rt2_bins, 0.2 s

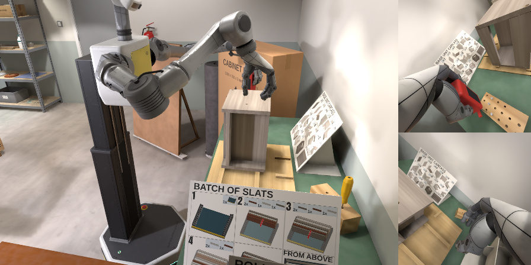R 651 -287 1186, -18 0 -98, 97 17 -18, 43, tips 14 21 134, 25 80 135, 7 81 136, -11 81 131. L 615 420 1010, 0 0 -100, -82 57 0, 35, tips 14 -25 134, 24 -75 135, 6 -77 135, -12 -69 131. Base. Camera 668 -1229 1509, -20 87 -45, 98 21 -3

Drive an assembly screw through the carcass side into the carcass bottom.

0 128 128 128 128 128 128 148 128 128 128 128 128 128 128 128 128 128 128 128 127 127 117 129 127 128 206 128 128 128 128 128 128 128 128 128 128 129 127 128 128 128
